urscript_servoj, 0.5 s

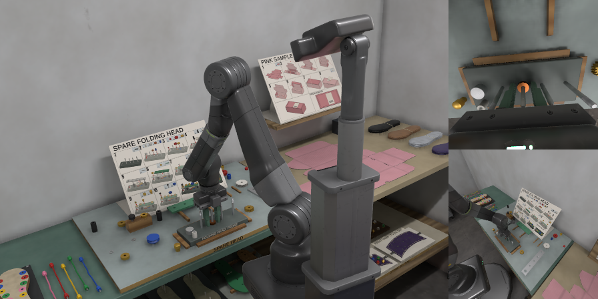R joints -30 35 111 0 34 19, 412 129 852, 0 0 -100, 19 -98 0, 31. Torso joints 440. Base. Camera -876 551 1699, 86 -33 -39, -38 -92 -7
servoj([-0.5251, 0.6120, 1.9302, 0.0008, 0.5989, 0.3378])
rq_move(182)
set_torso([0.440])
set_base([0.000, 0.000, 0.0000])

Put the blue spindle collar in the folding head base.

servoj([-0.4694, 0.5693, 1.8254, -0.0075, 0.7161, 0.1622])
